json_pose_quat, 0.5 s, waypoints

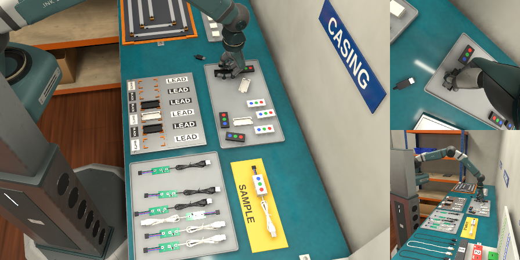R 366 -493 15, -11 59 -80, 15 -79 -60, 0, tips 44 59 112, 20 42 63, 5 44 117. Base. Camera -434 -565 846, 56 11 -82, 18 -98 -1
{"arm": {"position": [0.366, -0.493, 0.015], "rotation": [0.313, -0.945, -0.091, 0.029], "gripper": 0.000, "thumb": [0.044, 0.059, 0.112], "index": [0.020, 0.042, 0.063], "middle": [0.005, 0.044, 0.117]}, "base": [0.000, 0.000, 0.000]}

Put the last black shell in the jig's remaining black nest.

{"arm": {"position": [0.365, -0.492, 0.015], "rotation": [0.315, -0.944, -0.090, 0.031], "thumb": [0.040, 0.061, 0.112], "index": [0.020, 0.042, 0.064], "middle": [0.005, 0.046, 0.117]}}
